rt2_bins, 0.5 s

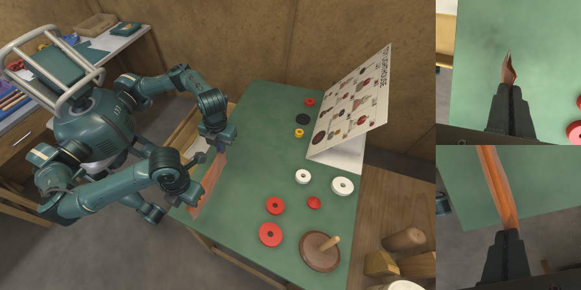R 570 -123 957, 0 0 -100, 100 -1 0, 3. L 569 80 956, 0 1 -100, 100 -1 0, 3. Base. Camera 805 -246 1506, -37 49 -79, 88 46 -13

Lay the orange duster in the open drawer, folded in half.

0 128 128 128 128 128 128 247 128 128 128 128 128 128 247 105 157 128
